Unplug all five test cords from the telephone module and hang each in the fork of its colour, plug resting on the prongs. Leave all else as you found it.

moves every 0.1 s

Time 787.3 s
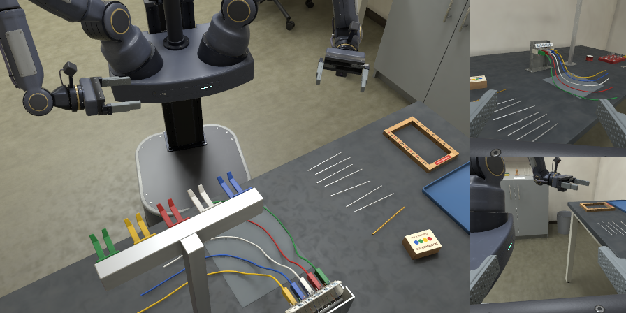C548 R435684470591519536538491408110e365608489 L573690482474507404403499526110e569611553

R499500501 L499499501
B503498503
B512493511
B524486521
B535480530
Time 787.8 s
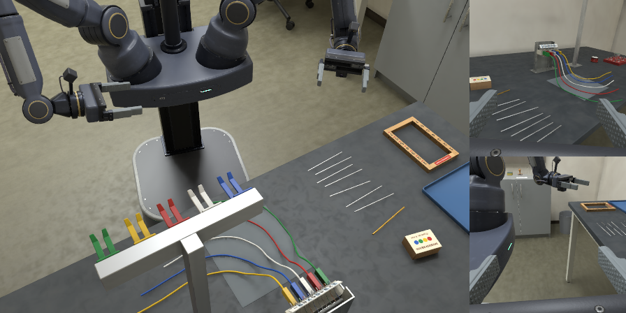C548 R437684462590519540542491410110e366608480 L574690480478507403402499522110e567611551

R499500498 L499500498 B544474539
B550472544
B552471546
B552471545
B550472544
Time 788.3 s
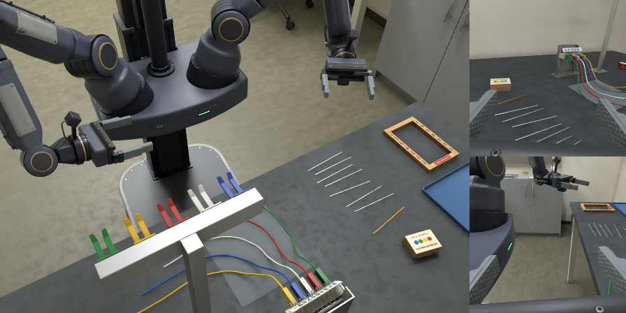C548 R445684430582519554556491418110e372608438 L578690470495507400400499505110e559611540

B544475539
B534480531
B523486521
B512493510
hold
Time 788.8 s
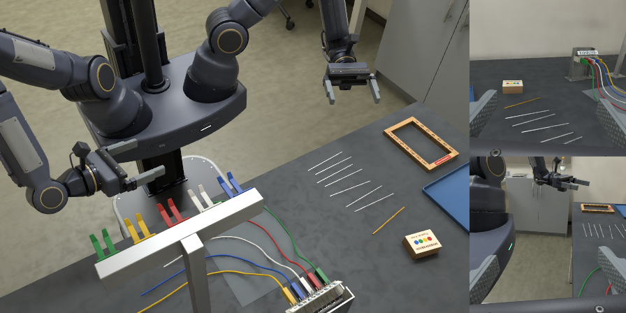C548 R452684414577519561563491423110e380608412 L580690465503507400400499497110e556611533

hold
hold
hold
hold
hold
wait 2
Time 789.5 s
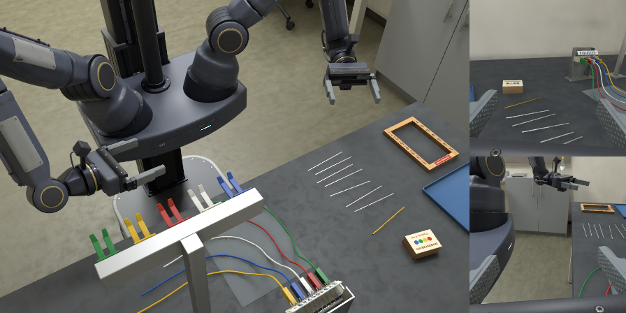C548 R452684414577519561563491423110e380608412 L581690466503507400400499497110e556611533

R501501500
R505503499500500501500
R510506497499501503500
R515508496499502504500e503505493
R520510495499502505500e503507491
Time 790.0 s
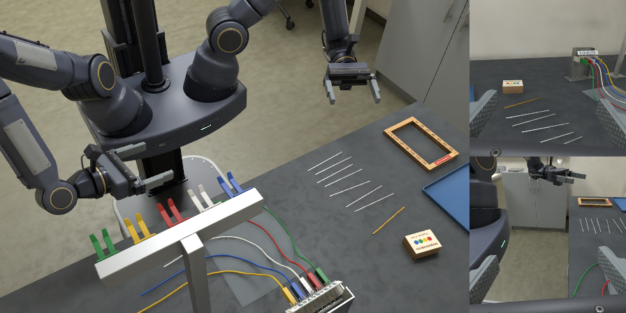C548 R458687413577523559562493422110e381609410 L581690466503507400400499497110e556611533

R525513493499503506500e506509488
R531515493499504507500e508510486
R536515493499505507500e510511485
R542515491499506507500e513513484
R546514491499508507500e515514483
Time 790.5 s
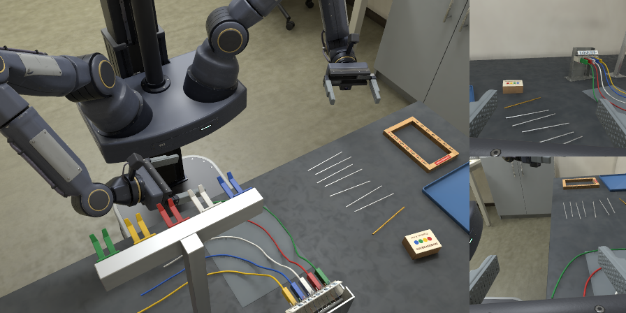C548 R477696408578533553556500417110e386615402 L581690466503507400400499497110e556611533

R551513493499509508500e517515483
R554510494500511507500e519518482
R557508495502513507500e522518482
R559505497503515506500e526519483
R559502499503516506500e527520484
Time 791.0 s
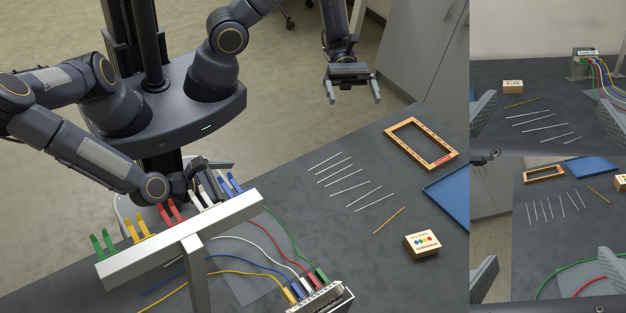C548 R508701406583542536536509407110e398625392 L581690466503507400400499497110e556611533

R554500497503518505500e525521486
R545499489500519504500e521520489
R534499478497520504500
R525497470495522503500
R518495469494522502500
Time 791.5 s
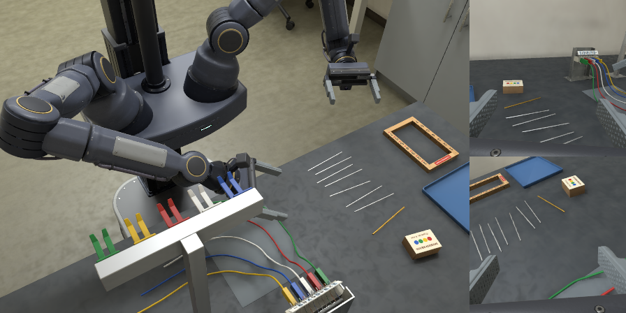C548 R529700396587549503500508400110e408634387 L581690466503507400400499497110e556611533

R513493467495523502500
R509490467496524502500
R505489469497523502500e510515495
R500490472498522502500e509515495
R495490473498522502500e510516496
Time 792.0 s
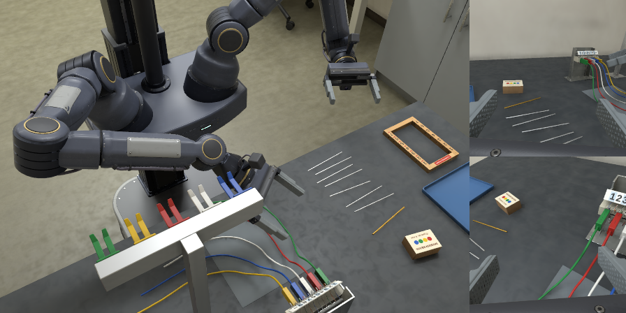C548 R533696379578552465458502409110e412644383 L581690466503507400400499497110e556611533

R492490475499522501500e508516496
R489490478500521501500e509515497
R487491481500519502500e509512498
R485492483501518502500e507512498
R484494486501516501500e506513498
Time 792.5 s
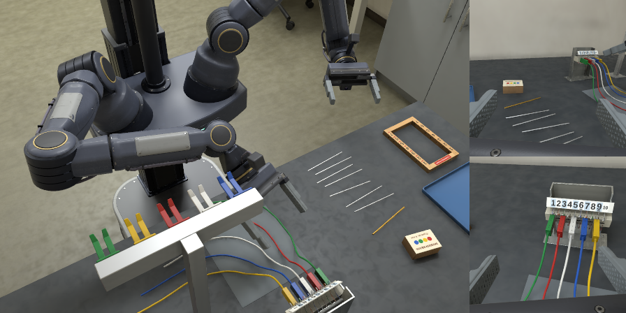C548 R526691368559555440429501430110e416651382 L581690466503507400400499497110e556611533

R484495489501515501500e507510499
R485495491501513501500e506509499
R487495493501511501500e504508499
R488497495501509501500e505505500
R491498497501506501500e504505500
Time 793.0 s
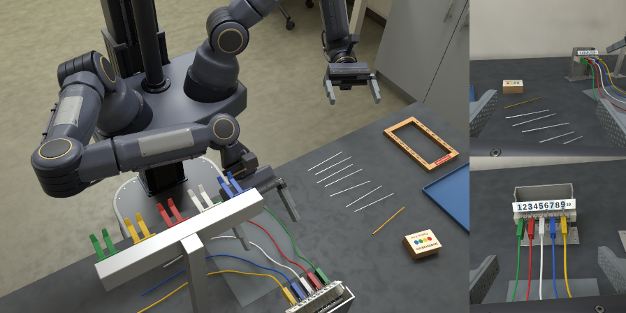C548 R520690364545557431416501445110e419655381 L581690466503507400400499497110e556611533

R493498498500504501500e503503500
R496499499500503500500e502502500
R498499500500501500500
hold
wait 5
R498499501
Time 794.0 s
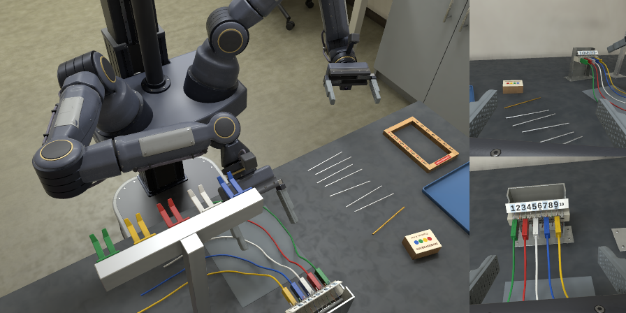C548 R519689364542558430414500449110e419656381 L581690466503507400400499497110e556611533

hold
hold
R500501494501500500460
R502504487502500501460
R504508481503500502460
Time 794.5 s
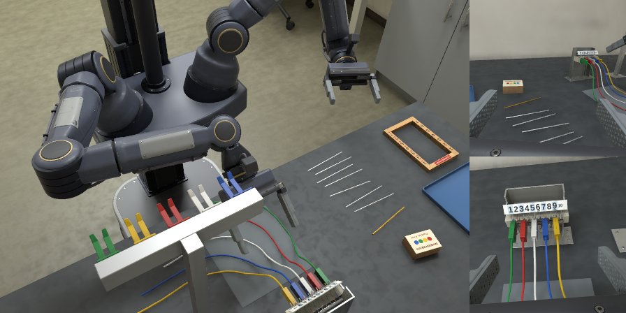C548 R519690361541559430414500449106e419657381 L581690466503507400400499497110e556611533

R505510478504500502460
R505511476504501502460
R505512476505501502460
R506513477505500503460
R507513478504500503464
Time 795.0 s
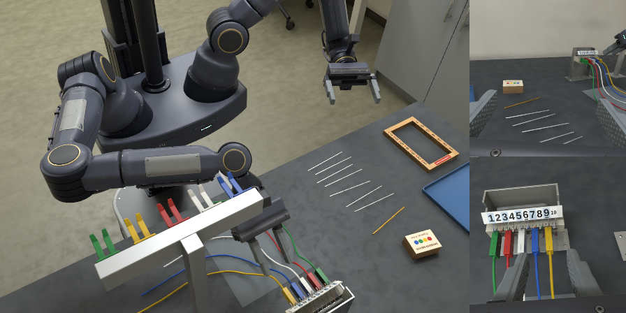C548 R523697348538567436414500450034e422659381 L581690466503507400400499497110e556611533

R506512483503500502500e511510501
R504510489
R501505494501500500500
hold
hold
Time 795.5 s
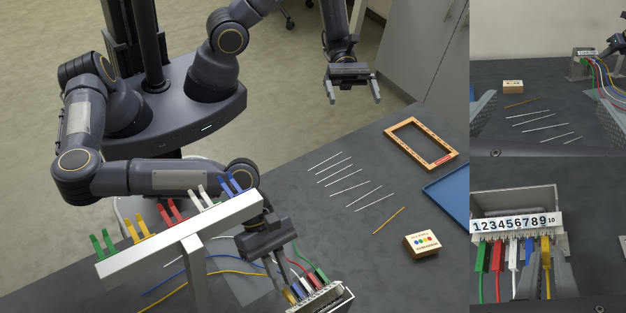C548 R525701342536570438414500450013e425662382 L581690466503507400400499497110e555611533

hold
R500501499
R501503497
R502505496
R502504496
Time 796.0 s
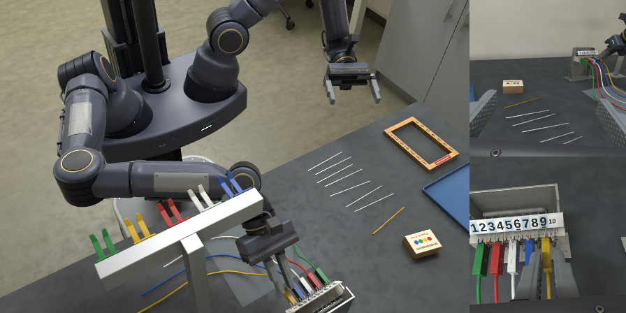C548 R526703341536570438414500450013e426663382 L581690466503507400400499497110e555611533

R502504496
R502504496
R503506495
R503506494
R502505495
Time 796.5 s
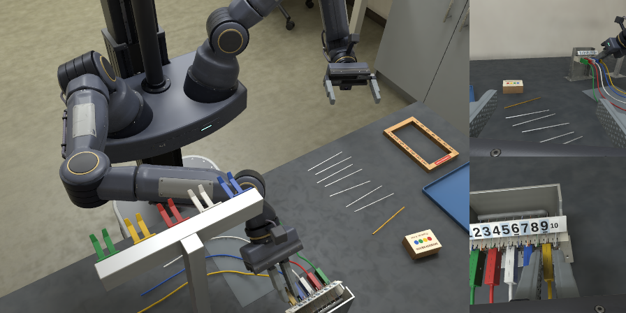C548 R528706338536570438413500450013e428665382 L581690466503507400400499497110e555611533

R501504496
hold
R499500499
hold
hold
R499499501500499500487
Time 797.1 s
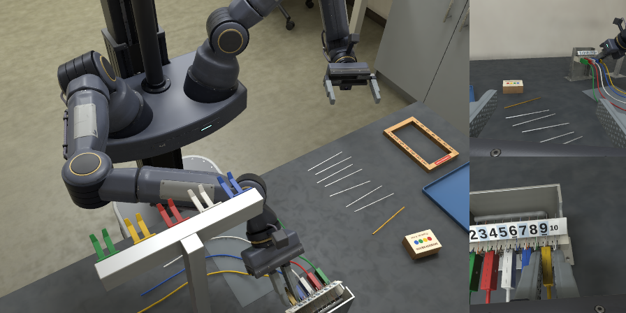C548 R528707337536570438414500450013e429666382 L581690466503507400400499497110e555611533

hold
hold
hold
R498499501
R496499505
